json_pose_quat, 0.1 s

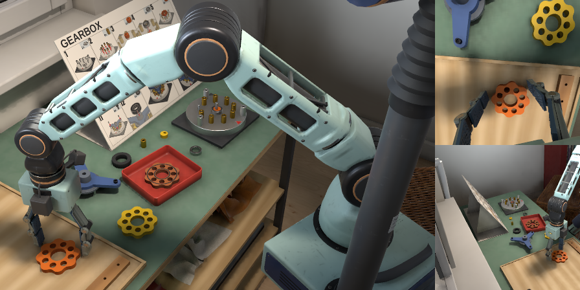R 412 423 30, 0 1 -100, -77 -64 0, 91. Base. Camera -346 660 903, 59 -50 -63, -62 -78 4
{"arm": {"position": [0.412, 0.423, 0.030], "rotation": [0.002, -0.905, 0.425, 0.003], "gripper": 0.091}, "base": [0.000, 0.000, 0.000]}

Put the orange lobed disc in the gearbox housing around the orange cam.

{"arm": {"position": [0.412, 0.424, 0.030], "gripper": 0.051}}
